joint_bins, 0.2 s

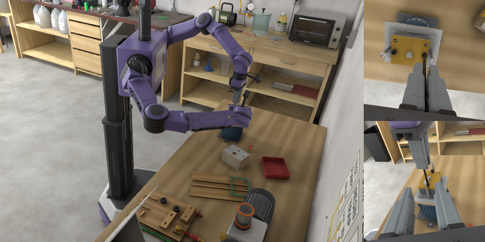R joints 64 60 114 86 124 82 -107, 541 -179 267, -3 95 -31, 100 3 0, 29. L joints 121 -4 52 69 111 84 9, 535 -40 234, 0 1 -100, -35 -94 -1, 8. Torso joints 788. Base. Camera 451 -1417 934, -11 84 -53, 98 17 6

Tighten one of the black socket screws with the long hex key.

128 128 128 128 128 128 128 80 124 131 134 128 120 132 53 0 128 128 128 128
